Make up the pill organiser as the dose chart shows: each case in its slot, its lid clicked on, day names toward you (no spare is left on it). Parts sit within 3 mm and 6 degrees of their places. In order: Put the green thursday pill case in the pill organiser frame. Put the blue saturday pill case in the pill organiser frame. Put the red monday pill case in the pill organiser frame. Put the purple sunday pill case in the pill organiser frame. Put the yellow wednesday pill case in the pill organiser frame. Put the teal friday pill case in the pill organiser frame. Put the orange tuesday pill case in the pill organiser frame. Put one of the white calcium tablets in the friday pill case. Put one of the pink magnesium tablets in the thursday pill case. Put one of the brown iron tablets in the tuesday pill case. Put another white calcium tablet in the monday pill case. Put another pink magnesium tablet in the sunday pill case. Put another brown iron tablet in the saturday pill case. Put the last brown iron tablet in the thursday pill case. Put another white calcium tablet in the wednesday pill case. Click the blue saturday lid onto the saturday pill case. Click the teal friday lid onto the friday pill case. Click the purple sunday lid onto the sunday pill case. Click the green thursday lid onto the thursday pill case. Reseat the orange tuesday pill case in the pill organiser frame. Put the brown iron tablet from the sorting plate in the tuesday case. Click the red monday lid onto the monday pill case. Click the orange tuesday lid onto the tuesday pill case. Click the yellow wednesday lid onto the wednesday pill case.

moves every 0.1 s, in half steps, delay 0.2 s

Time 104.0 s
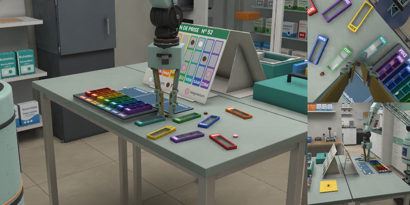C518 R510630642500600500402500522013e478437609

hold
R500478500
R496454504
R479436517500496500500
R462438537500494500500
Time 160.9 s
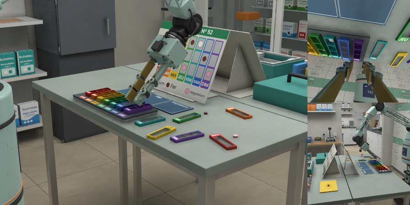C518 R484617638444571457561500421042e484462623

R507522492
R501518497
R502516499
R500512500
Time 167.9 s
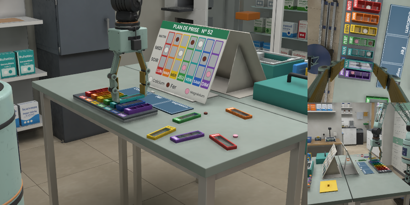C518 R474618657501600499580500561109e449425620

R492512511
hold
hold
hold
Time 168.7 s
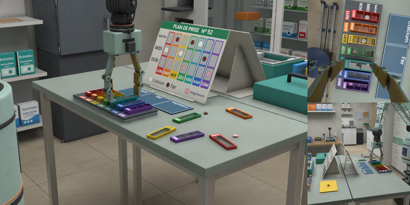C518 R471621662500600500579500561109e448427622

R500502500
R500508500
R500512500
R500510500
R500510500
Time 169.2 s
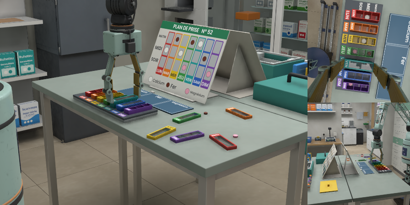C518 R471622662499600500579500561109e449428623

R500510500
R500512500
R500514500
R500510500
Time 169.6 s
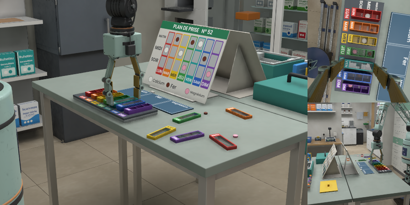C518 R471623662499600500579501561109e449430624

R500504500
R500502500
R500500500
hold
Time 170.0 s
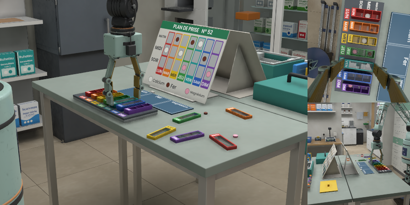C518 R471623662499600500579501561109e449429624

hold
R500502500499500498512
hold
hold
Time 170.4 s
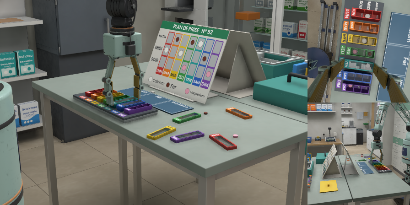C518 R471623662499600500579500561109e449429624

hold
R503494496
R510480488
R522470471
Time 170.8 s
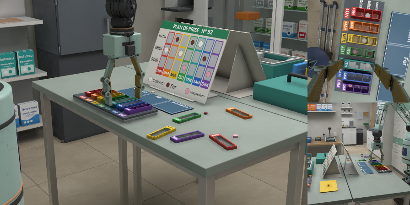C518 R471623662500600500579500561122e449429624

R539476445501502502503
R556490425501504502500
R564498417500504500500
R563500415
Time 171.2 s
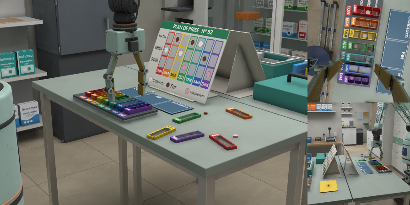C518 R477618654500600501580500560123e455424615

R563500415497504499500
R563500415
R561500416497504499500
R563500415497504499500
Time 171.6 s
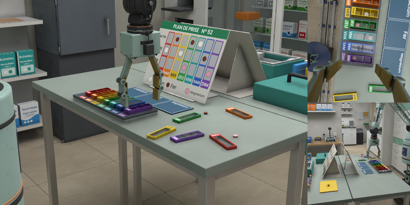C518 R491618635499600501581500558125e467422603

R563500415497504499500
R563500415496504497500
R563500415496504497500
R563500415496504497500
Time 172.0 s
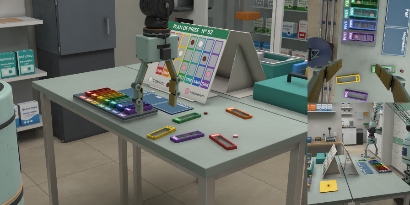C518 R505618617499600502583500556125e479422590

R563500415497504499500
R559502421497504499500
R549506433496504497500
R538512450
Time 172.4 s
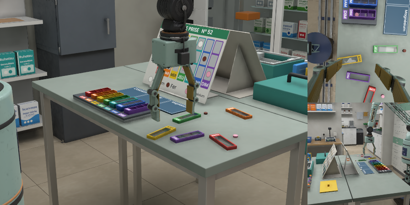C518 R519618599499600502585500553125e489422576

R522514471496502497500
R512514487
hold
R500502500
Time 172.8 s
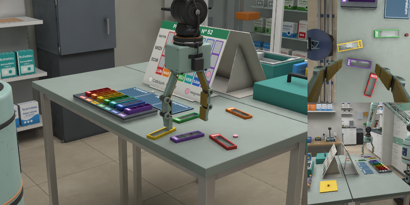C518 R526621589499600501586500552125e494424571

hold
hold
R501518502
R501534502
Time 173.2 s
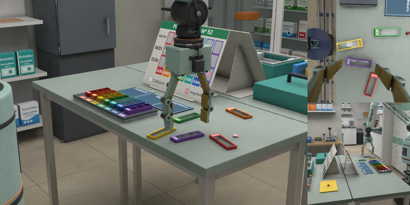C518 R526621589500600500586500552125e494424572

R503544501
R500538500
R500526500
R500512500
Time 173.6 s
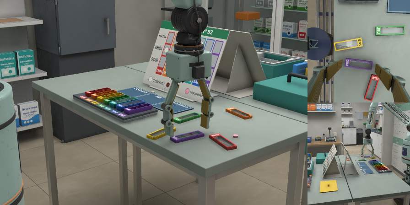C518 R526629589500600500586500552125e499431575

hold
hold
hold
R500500500500500500475
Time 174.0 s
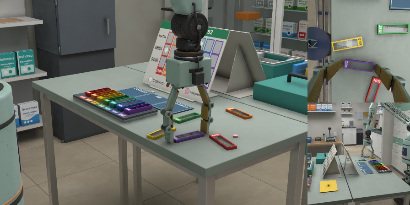C518 R526631589500600500586500552125e500432575

hold
hold
hold
hold
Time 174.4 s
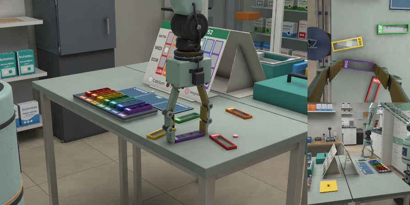C518 R526631589500600500586500552110e500432575

hold
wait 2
R500478500
R497454504
R482438522500498500500
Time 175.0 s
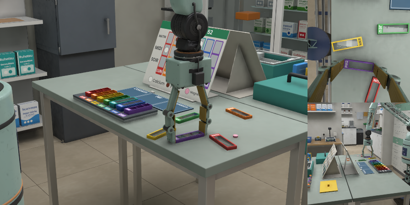C518 R526630589500600500586500552109e499431574

R469440545500496500500
R453460563498496501500
R444484575499496503500
R442500580499494503500
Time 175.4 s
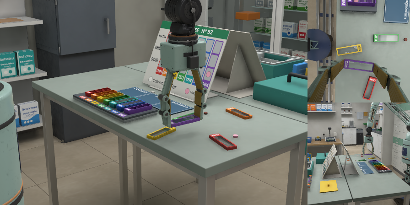C518 R520617598501600500585499553109e487421578

R440502581501494502500
R440500581504496503500
R440500581504496503500
R440500581504494503500
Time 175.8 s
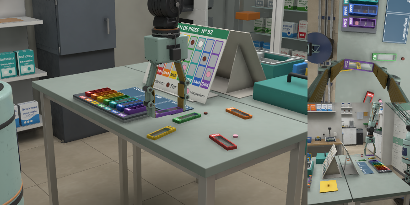C518 R507617615501600499583500556109e477421592

R440500581503494501500
R440502581501496502500
R443502578502496504500
R452508564504496503500
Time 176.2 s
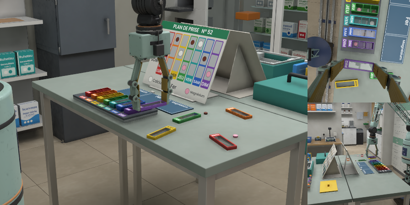C518 R494617633501600499581500559109e466422604

R464512549
R478514529504498503500
R492512511
R498508501
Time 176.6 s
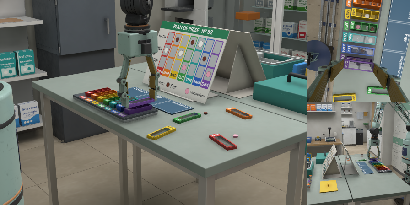C518 R485619644501600499579500561109e460424612

hold
hold
hold
R500502500
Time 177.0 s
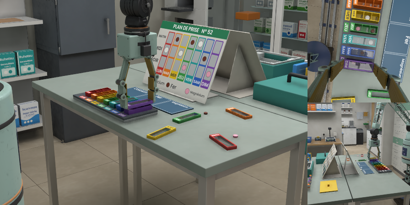C518 R485620644500600500579500561109e461425612

R501506502
R501510502
R500510500
R500510500
R500510500
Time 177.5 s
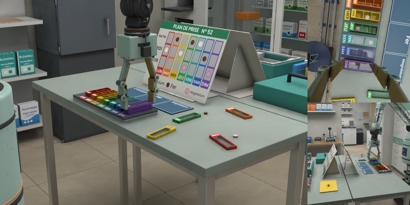C518 R485622644500600500579501561109e461426613

R500510500
R499510498
R500510500
R500516500
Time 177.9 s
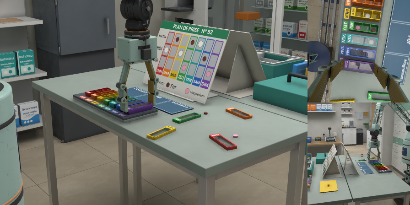C518 R485624644500600500579500561109e462428614

hold
R500508500
R500504500
R500502500
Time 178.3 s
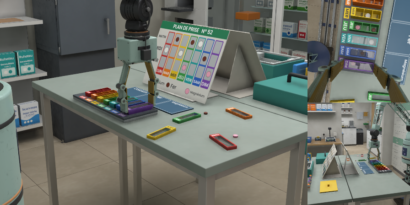C518 R485624644500600500579500561109e462428614

hold
hold
R500502500500500500512
hold
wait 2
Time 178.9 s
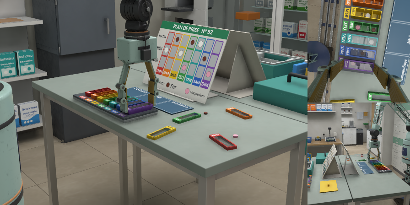C518 R485624644500600500579500561122e462428614

R504494498
R512478496
R528466493
R561472488500498500503
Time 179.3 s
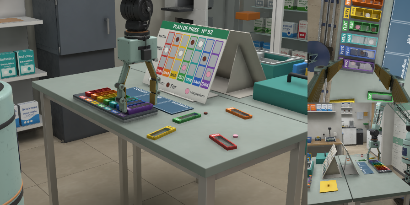C518 R486622644500600500579500561122e462427612

R591486481
R605498477500496500500
R605500477
R604500480499496498500
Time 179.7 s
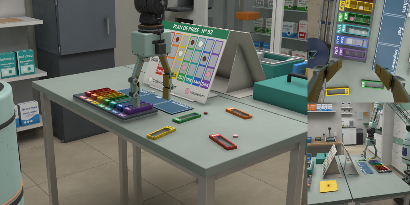C518 R503618640499600500578500563125e471426605

R599502480
R582506481
R562510485500498496500
R536514491
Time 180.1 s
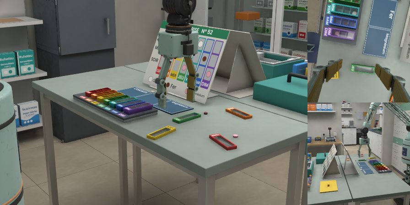C518 R524619636498600500577502564125e482431598

R514516497
hold
hold
R500498500
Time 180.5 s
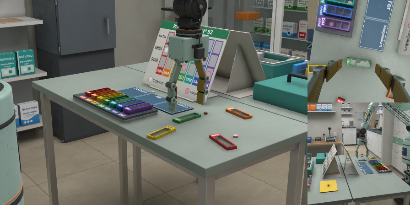C518 R529622635499600500576501565125e485434598

hold
R500506500
R499520498
R500536500
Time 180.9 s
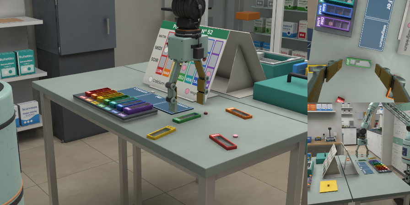C518 R529622635500600500576500565125e485434598

R500544500
R500538500
R500522500
R500508500
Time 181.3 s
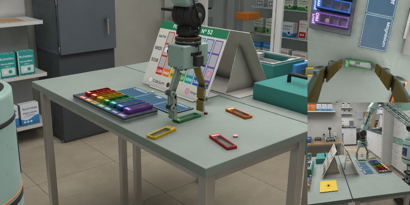C518 R529630635500600500576500565125e488440601

hold
R500502500
R500502500500498500475
hold
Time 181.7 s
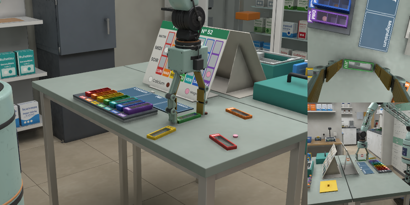C518 R529631635500600500576500565125e489441601

R500500500
hold
hold
hold
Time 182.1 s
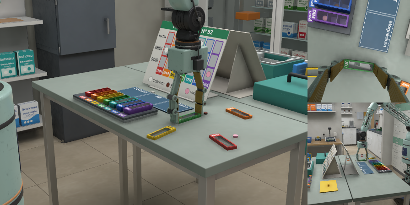C518 R529631635500600500575500566110e489441601

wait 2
R500476500
R495450503
R470434515500502500500
R444440532
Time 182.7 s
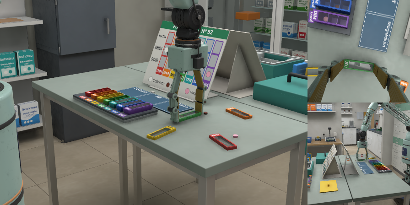C518 R528626635500600500575500566109e486437599

R422462546498502501500
R410486552
R408502557499502503500
R404502554
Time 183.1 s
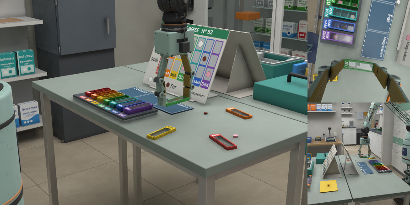C518 R513617644502600500577499564109e473428604

R404500554
R404500554502502504500
R404500554
R404500554502502504500
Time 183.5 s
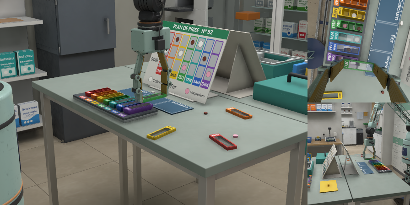C518 R492617655501600499578499563109e460427614

R405500556501502502500
R409502554501502502500
R424508545
R444512532
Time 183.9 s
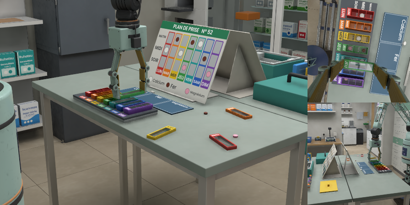C518 R472617667502600499579499562109e446426623

R470514520
R487514509502502504500
hold
hold
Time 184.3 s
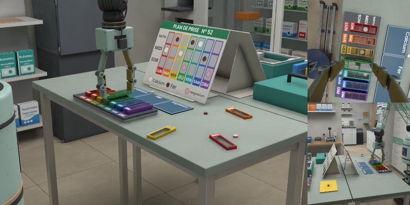C518 R463620672501600499579500561109e441429628

hold
hold
R500502500
R500504500
R500508500
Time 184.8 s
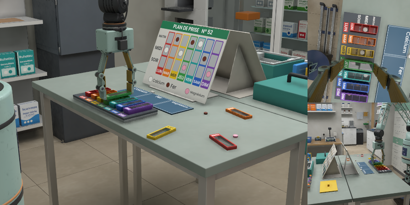C518 R463621672500600500579500561109e441429628

R500510500
R500510500
R500510500
R500510500
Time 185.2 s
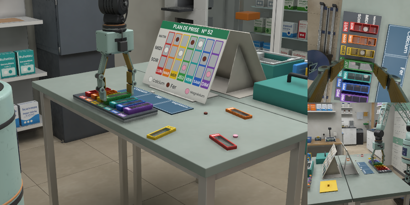C518 R463622672500600500579500561109e442430629

R500514500
R500514500
R500512500
R500514500
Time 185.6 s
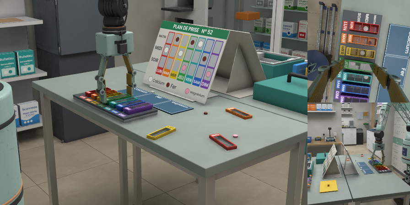C518 R463624672500600499579500561109e442432630

R500510500
R500506500
R500502500
hold
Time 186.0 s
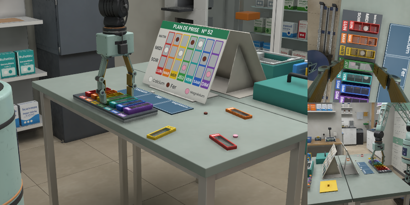C518 R463624672500600500579500561109e442432630

hold
R500502500500500500512
hold
hold
hold
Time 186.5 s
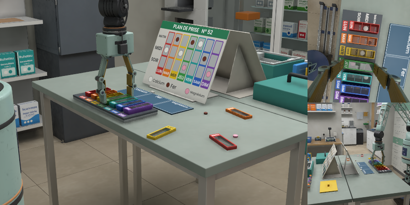C518 R463624672500600500579500561117e442432630

R500496500
R500482500
R496472502497500499500
R490474512489500492500
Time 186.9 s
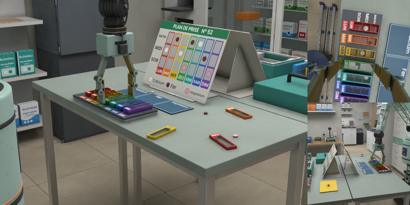C518 R463624672500600500579500561122e442431629

R484484521479498484497
R481488525474500479497
R478488529471500477500
R473492536462500470500
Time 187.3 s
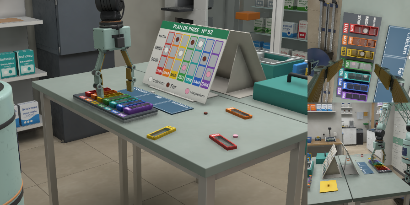C518 R461619675507599490579501561120e433431633

R468498543455500464500
R467502546454498462500
R470502542454498462500
R472506538458498465500
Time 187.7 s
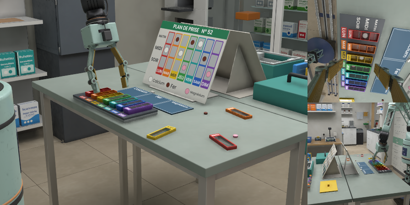C518 R455617683526590464580501561119e415447650

R474510533463498467500
R479512521471498472500
R488514513479498481500
R497512504487498488500
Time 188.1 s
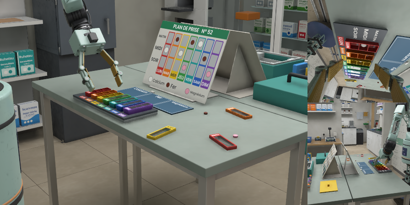C518 R449618690543569442580501560119e402472664

hold
R497502499499498498500
hold
hold
